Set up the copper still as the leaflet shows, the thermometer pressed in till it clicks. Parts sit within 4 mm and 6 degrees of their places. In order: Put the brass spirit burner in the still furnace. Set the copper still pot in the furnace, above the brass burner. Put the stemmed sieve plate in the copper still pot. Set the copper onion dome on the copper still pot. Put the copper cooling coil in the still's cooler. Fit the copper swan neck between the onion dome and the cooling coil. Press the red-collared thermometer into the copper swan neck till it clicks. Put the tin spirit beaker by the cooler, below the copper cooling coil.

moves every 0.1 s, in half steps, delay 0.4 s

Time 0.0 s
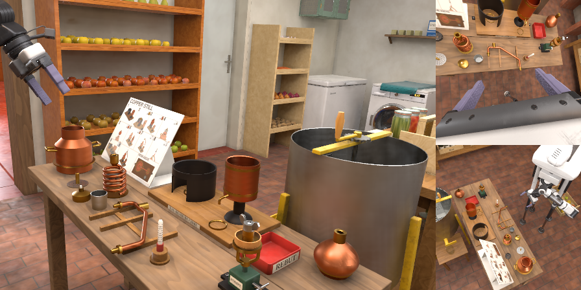C516 R400543490555583507567461436110e289540491

hold
B499498500
B498492500
B496484500
B494475500
B491468500
B490463501
B489459501
B489458501
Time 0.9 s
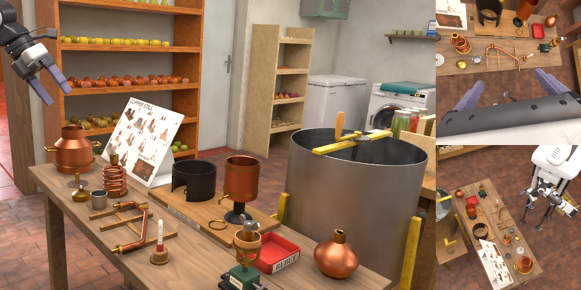C516 R403543488555583507567461436110e292540490

B489459500
B490462500
B491466500
B493472500
B495479500
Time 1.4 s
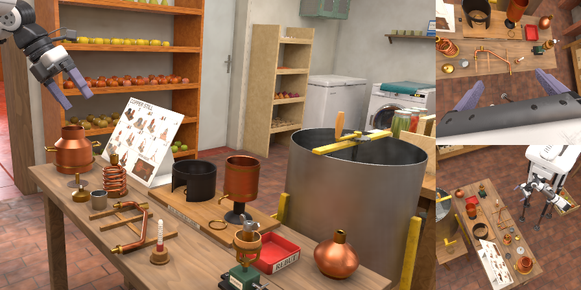C516 R422543476555583507567462436110e311540477

B497487500
hold
hold
hold
hold
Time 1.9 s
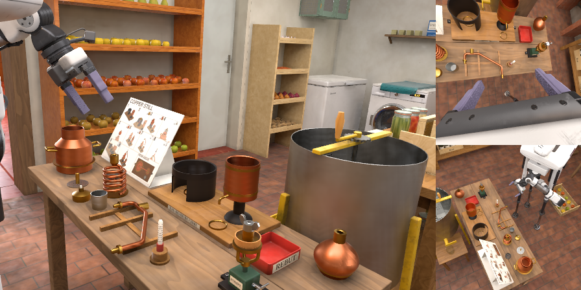C516 R433543469555583507567462436110e322540470

hold
hold
hold
R492518517500496503460
R481540534499492504460
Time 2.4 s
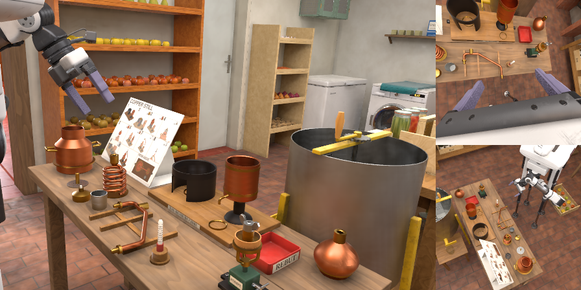C516 R433543469555583507567461436110e323540470

R469562554499488507460
R462572564499486510500
R461578571499482513500
R460580573500478514460
R457582573500476514467
R457580573499476516500
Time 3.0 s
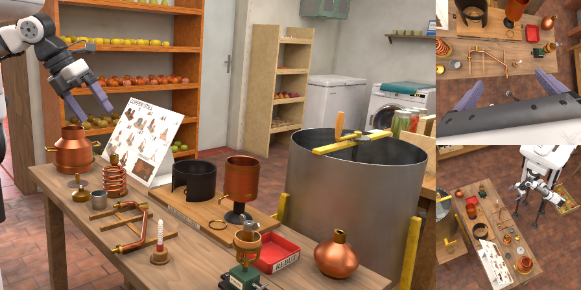C516 R429551477552585510572463441104e320545467

R457580573499476516500
R457580573499476516500
R457580573500474517500
R458580571500474517500e506510506
R458580571500474517500e506514508
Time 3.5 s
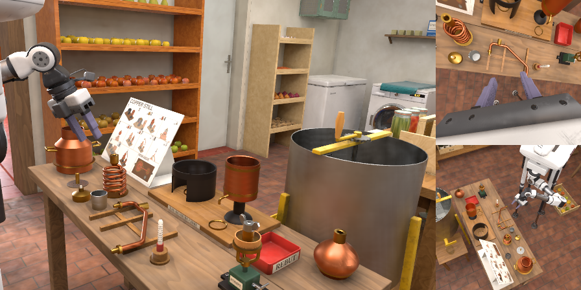C516 R418574497537591517586473457050e316553461

R458580571499474516500
R457578573499476516500
R458578571499476516500
R458578571499478516500
R460578570500480514500
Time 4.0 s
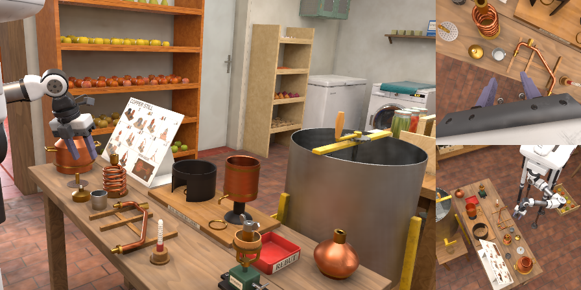C516 R409592513522595522596484475050e316556461

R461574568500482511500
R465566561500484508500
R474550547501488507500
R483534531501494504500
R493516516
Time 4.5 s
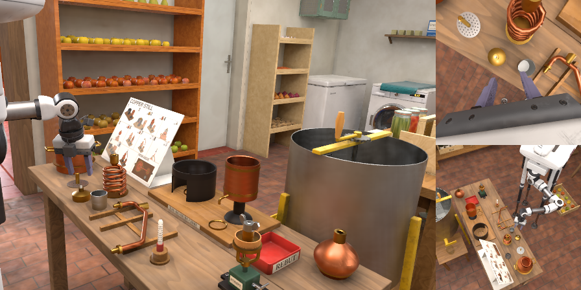C516 R398611531506597523600496494050e319559466

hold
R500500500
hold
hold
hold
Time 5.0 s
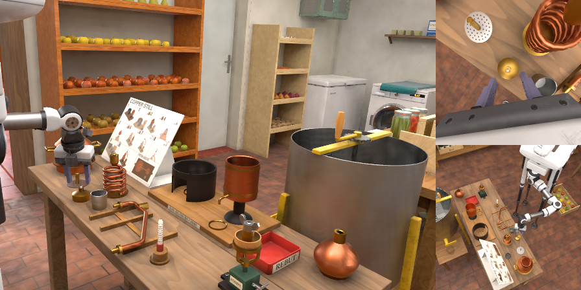C516 R393621540500597523600500501050e322562469

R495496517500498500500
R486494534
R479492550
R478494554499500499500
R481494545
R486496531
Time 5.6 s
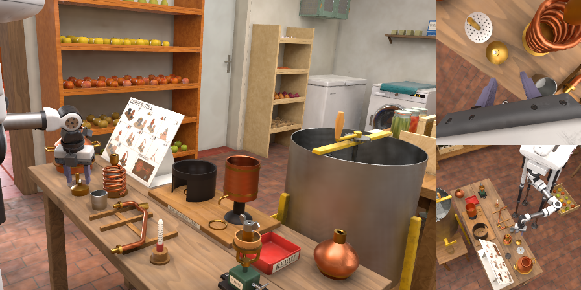C516 R393621540500597524600500501050e323562469

R493498516
hold
R499500501
hold
hold
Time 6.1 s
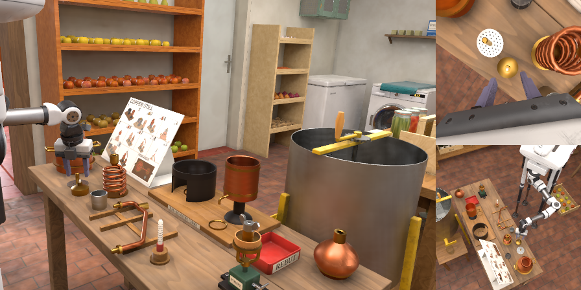C516 R389619551501597523600499502050e325561473

R501516504
R501530507
R502542510
R500540508
R500536508
R500528506
R500516503
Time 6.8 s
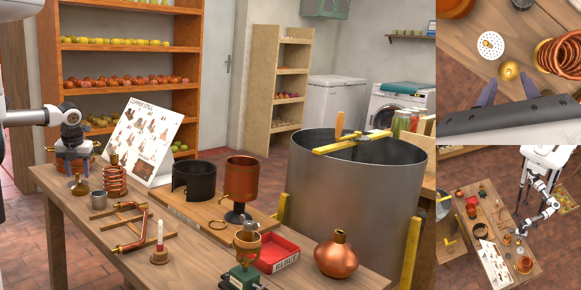C516 R388622553501597523600499502050e326562473

hold
R500500500
R500500500500500500460
R500500500500500500460
R500500500500500500460
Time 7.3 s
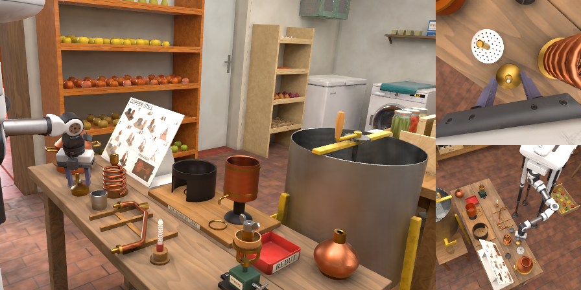C516 R388630555501597523600499502050e327566474

hold
R500500500500500500464
hold
hold
hold
hold
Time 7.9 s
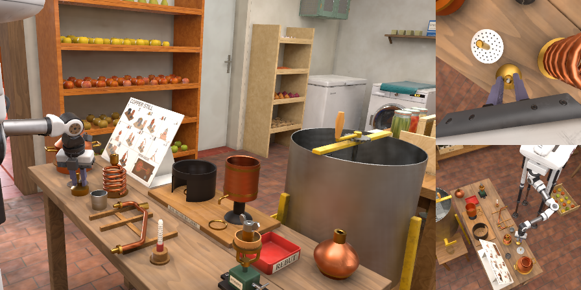C516 R388630555501597523600499502015e327566474

hold
R506476494
R515452484500502500500
R536432466500506500500
R557430447500510500500e497472503
R574434438500512500500e507480510
R584442437500514500500e516478518
R591450444500514500500
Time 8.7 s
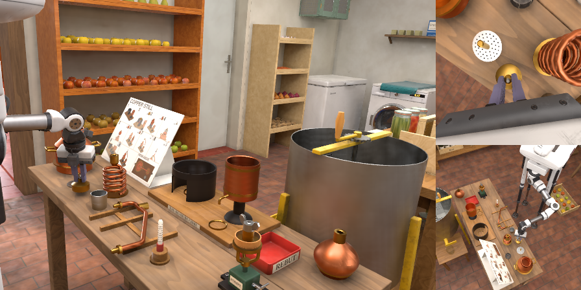C516 R390624553501597523600499501015e327564474

R597454450500514500500
R603456458499516499500
R607458465500518500500
R610462476500518500500
R612466486500516500500
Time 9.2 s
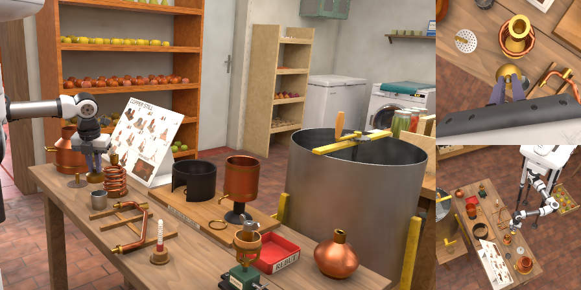C516 R412608537503597523599499489015e331556479

R613470499499516499500
R616472510500518500500
R615476523501518499500
R612482534501516499500
R608488547501516499500
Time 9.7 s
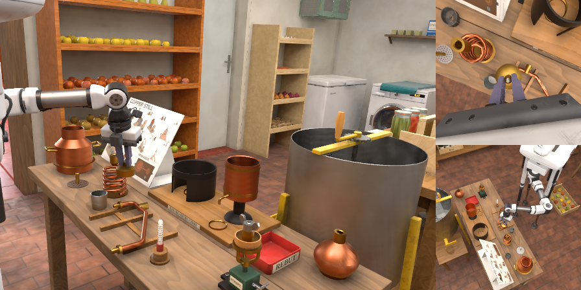C516 R437600531506597522597499476015e345552489

R604490557501516499500
R598496568501514499500
R591500576501512499500
R583510581501512499500
R573520580501510499500
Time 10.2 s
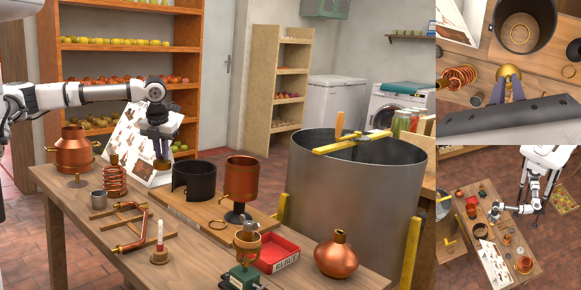C516 R465595538510597521592499462015e370548499

R549542559503508500500
R523562534
R503576514
R497576506500500500500
R499564501
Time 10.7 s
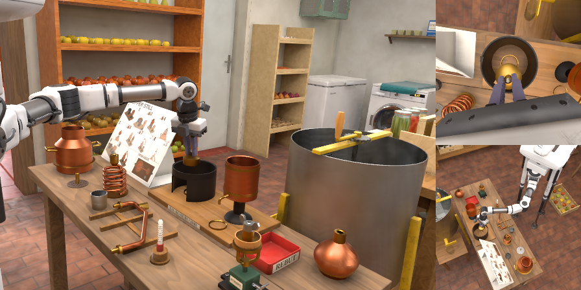C516 R488599557512597519588498452015e402549501

R500548500
R500526500
hold
R500500500
hold
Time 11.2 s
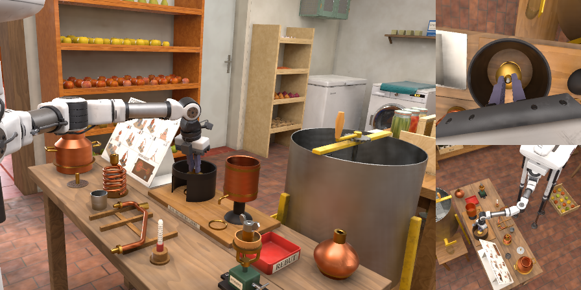C516 R488614559512597520587499452015e403556501

hold
R499512499
R497524497
R497534497
R497532497
R499530499
R499524499
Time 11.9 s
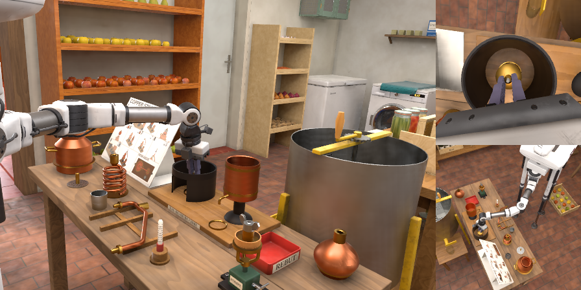C516 R488618559512597520587499452015e403558501

R500514500
hold
hold
R500502500500498500525
hold
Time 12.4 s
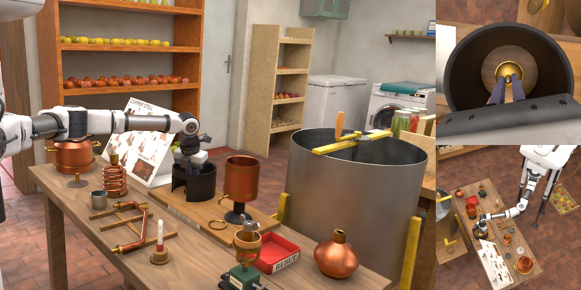C516 R488625558512597520588499452015e403562500

hold
hold
hold
hold
hold
hold
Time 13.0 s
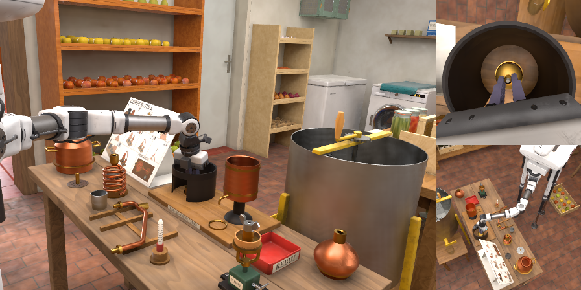C516 R488625558512597520588499452019e403562500

R499486499e499500501
R497462497
R497436497
R494418497500498500500
R482408502503494500540
R460404509506488500540
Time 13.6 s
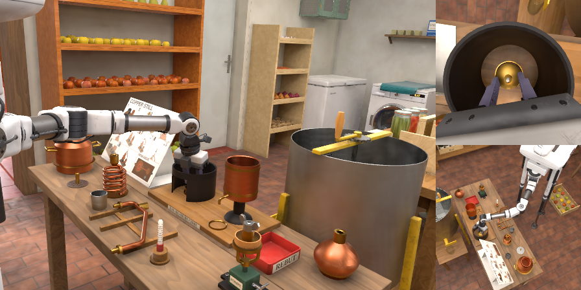C516 R488623558512597520588499452040e402561501

R437410522508482500540
R415426532510478501540
R400444539510476501540
R392458545511474500540
R389468548511472500532
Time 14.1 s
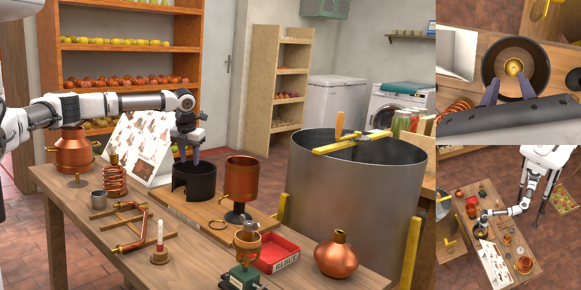C516 R482603559511597523590500457042e397552502

R386476548513472501500
R387482546513472501500e433496488
R384486549513470501500
R386488548514470500500
R384492549516470501500
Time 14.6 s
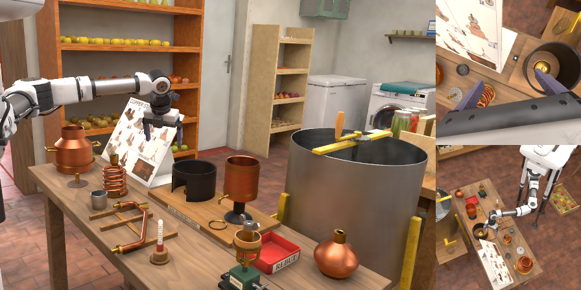C516 R457591569505594534598503478110e380545501

R384494549516470501500
R384494549513468501500
R383496548513468501500
R384498546513470501500
R383500548516472501500
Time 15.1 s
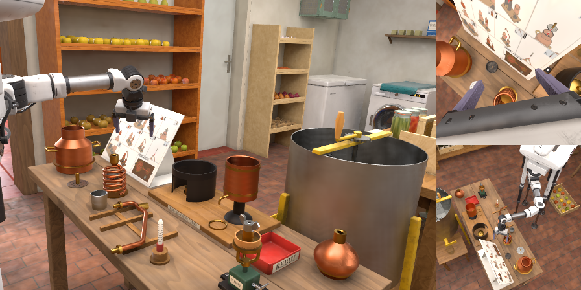C516 R425587583493588546600504507110e361543497

R386500548514472500500
R386500548513474501500
R384502546510476501500
R387502546510478501500
R393504543510480501500
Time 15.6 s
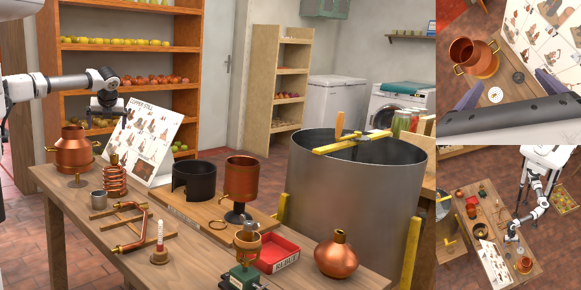C516 R399587594481583552595503530110e354543494

R410502538508484500500
R434502527506490500500
R462500516504494501500
R485500507
hold
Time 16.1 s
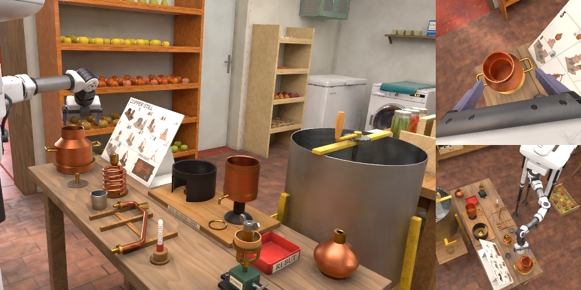C516 R372587606470579554587500549110e350545492

hold
hold
R496514504
R492530511
R490542516
R492542517
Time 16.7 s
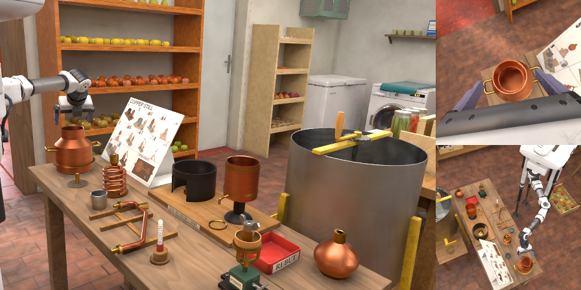C516 R365588609468577555586499552110e350546492

R492540514
R492536511
R494532509
R497526509
R497514506
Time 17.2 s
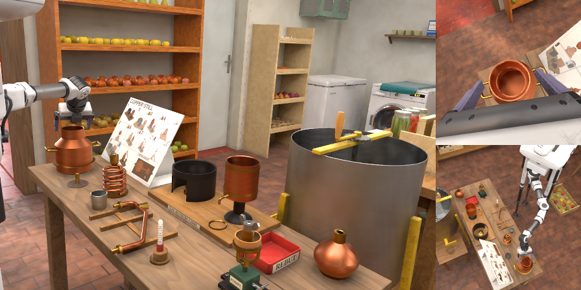C516 R363595612468577555586499552110e353549493

hold
hold
R500500500500500500460
R500500500500500500460
R500500500500500500460
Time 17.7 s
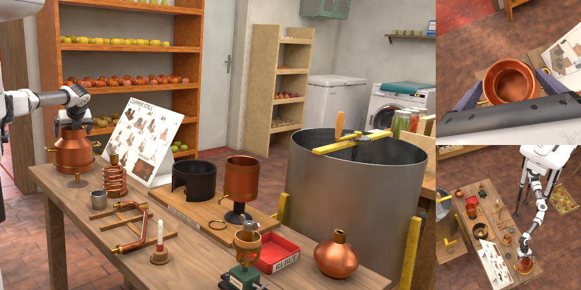C516 R362602614468577555586499552110e355553495

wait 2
R500500500500500500460
R500500500500500500490
R500500500500500500490
R500500500500500500490
hold
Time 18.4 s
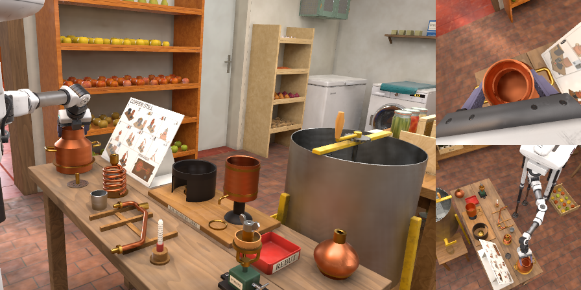C516 R362602614468577555586499552086e355553495

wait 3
R503474497500502500500
R510446493500506500500
R530412481501514499500
R552396467501522499500
R570402457501528499500
R580414453501530501500
R589428450501532501500
R594432450501534501500
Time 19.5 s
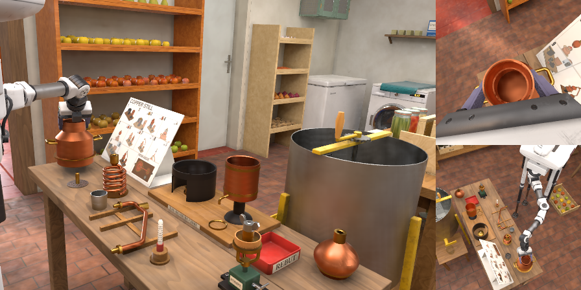C516 R365591611472578556589499546086e352549493

R599440448501536499500
R603444447501536499500
R607452448501538499500
R610456448501540501500
R614460449501540501500
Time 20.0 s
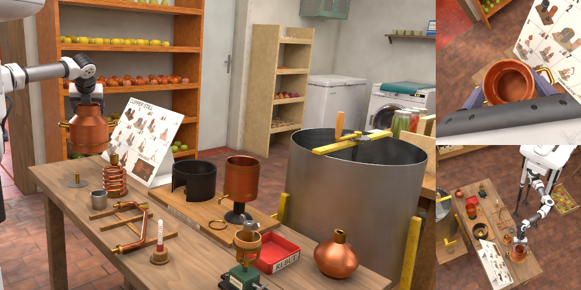C516 R388571598490578562598499518086e343538487

R614464449503540500500
R616470451501540499500
R616476451501540499500
R618482454500540500500
R617486455500540500500
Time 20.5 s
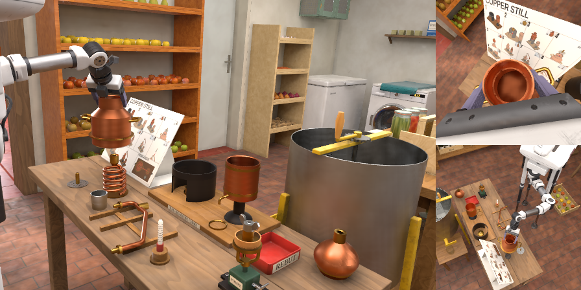C516 R415562585510577563599500485086e344535487

R618490456500538500500
R617494458501538499500
R618498459501536499500
R618504462500534500500
R618510465500532500500
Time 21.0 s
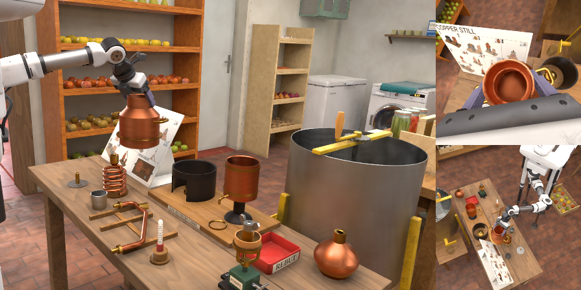C516 R441559574529577556589499455086e350534491

R614516466500530500500
R607524471501526499500
R597528475501522499500
R573528482500516500500
R547520490500512500500
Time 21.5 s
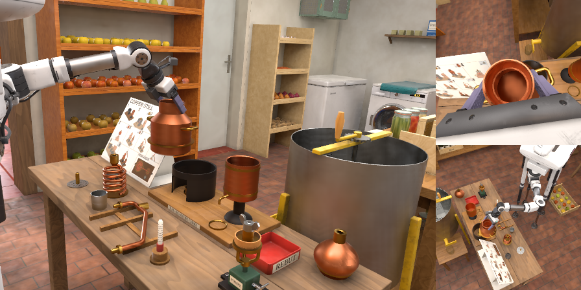C516 R471561565545577545572499431086e365536497

R520508497
R506500497
hold
hold
hold
